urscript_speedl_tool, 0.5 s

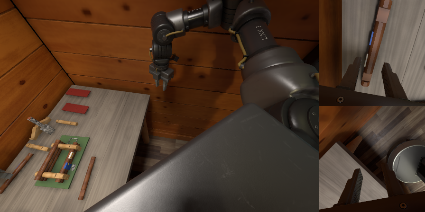R 9 493 475, 0 100 0, 78 0 -62, 36. L -693 647 80, 0 100 0, 96 0 -27, 38. Base. Camera 1500, 0 82 58, 100 0 0

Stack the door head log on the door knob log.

speedl(in_tool([0.000, 0.000, 0.000, 0.00, 0.00, 0.00]), a=5) # right
rq_move(172) # right
speedl(in_tool([0.001, -0.002, 0.067, 0.02, 0.01, 0.00]), a=5) # left
rq_move(168) # left
set_base([0.000, 0.000, 0.000])
